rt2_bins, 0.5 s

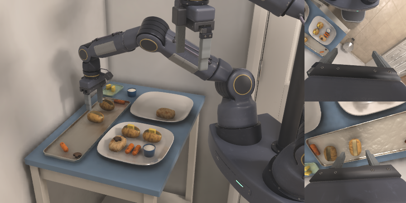R 500 -527 87, -1 0 -100, 75 66 -1, 65. L 372 61 482, 0 0 -100, 0 100 0, 110. Base. Camera 727 761 766, -31 -83 -46, -94 34 1

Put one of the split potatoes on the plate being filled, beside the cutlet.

0 129 127 98 129 127 130 112 128 128 128 128 128 128 0 128 128 128
